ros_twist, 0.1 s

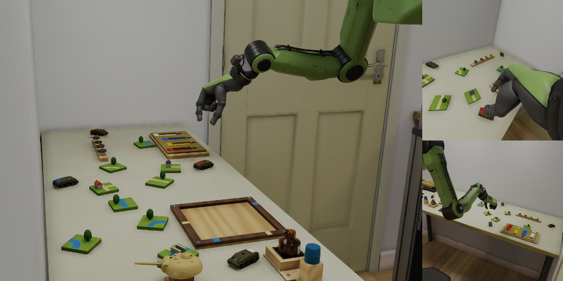R 440 -334 149, 31 19 -93, 55 -84 1, 21, tips 15 21 124, 15 72 125, 6 44 74, -10 40 66. Base. Camera 703 994 463, -20 -94 -27, -98 20 3

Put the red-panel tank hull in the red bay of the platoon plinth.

twist: {linear: {x: -0.002, y: 0.002, z: -0.102}, angular: {x: 0.00, y: 0.00, z: 0.00}}
gripper: {position: 0.021}
thumb: {thumb_x: 0.000, thumb_y: 0.000, thumb_z: 0.000}
index: {index_x: 0.000, index_y: 0.000, index_z: 0.000}
middle: {middle_x: 0.000, middle_y: 0.000, middle_z: 0.000}
ring: {ring_x: 0.000, ring_y: 0.000, ring_z: 0.000}
cmd_vel: {linear: {x: 0.000, y: 0.000}, angular: {z: 0.00}}
